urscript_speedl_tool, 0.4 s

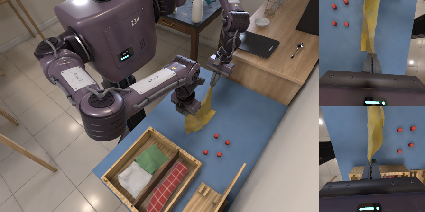R 39 696 463, 1 99 11, 75 7 -65, 2. L 182 695 623, -24 95 -18, -76 -7 65, 2. Base. Camera 901, -8 80 59, 99 10 0

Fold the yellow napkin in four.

speedl(in_tool([0.011, -0.031, -0.154, -0.13, -0.01, -0.02]), a=5) # right
rq_move(255) # right
speedl(in_tool([0.043, 0.032, -0.148, 0.13, 0.11, 0.04]), a=5) # left
rq_move(255) # left
set_base([0.000, 0.000, 0.000])
